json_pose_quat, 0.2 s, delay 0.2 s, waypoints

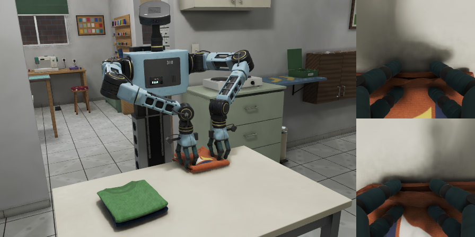R 467 -50 24, 1 0 -100, -100 -1 -1, 32, tips 19 -24 131, 19 24 131, -19 24 131, -19 -24 131. L 467 109 23, 1 -1 -100, 100 0 1, 31, tips 19 24 131, 19 -24 131, -19 -23 131, -19 24 131. Base. Camera 1503 -558 548, -87 40 -27, 42 90 -4
{"right": {"position": [0.467, -0.050, 0.024], "rotation": [0.003, -0.711, 0.703, -0.003], "gripper": 0.032, "thumb": [0.019, -0.024, 0.131], "index": [0.019, 0.024, 0.131], "middle": [-0.019, 0.024, 0.131], "ring": [-0.019, -0.024, 0.131]}, "left": {"position": [0.467, 0.109, 0.023], "rotation": [0.005, 0.706, 0.708, 0.000], "gripper": 0.031, "thumb": [0.019, 0.024, 0.131], "index": [0.019, -0.024, 0.131], "middle": [-0.019, -0.023, 0.131], "ring": [-0.019, 0.024, 0.131]}, "base": [0.000, 0.000, 0.000]}

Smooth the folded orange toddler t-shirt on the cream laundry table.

{"right": {"position": [0.460, -0.051, 0.025], "rotation": [0.002, -0.706, 0.708, -0.002], "gripper": 0.031, "middle": [-0.019, 0.025, 0.132]}, "left": {"position": [0.462, 0.110, 0.021], "rotation": [0.004, 0.711, 0.703, 0.000], "thumb": [0.018, 0.023, 0.131], "middle": [-0.019, -0.026, 0.132], "ring": [-0.019, 0.025, 0.131]}}
